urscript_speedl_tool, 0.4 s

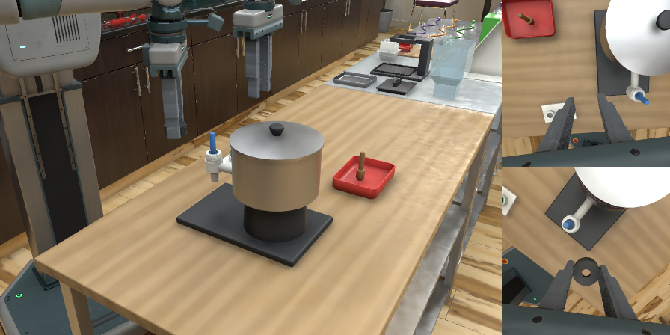R -149 352 851, -1 100 0, -1 0 -100, 41. L 14 321 987, 0 100 0, -48 0 -88, 39. Base. Camera 568, 0 46 89, 100 1 0

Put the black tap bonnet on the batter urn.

speedl(in_tool([0.119, -0.078, 0.011, -0.01, -0.01, -0.08]), a=5) # right
rq_move(193) # right
speedl(in_tool([0.062, -0.189, 0.001, -0.01, -0.01, 0.00]), a=5) # left
rq_move(12) # left
set_base([0.000, 0.000, 0.000])
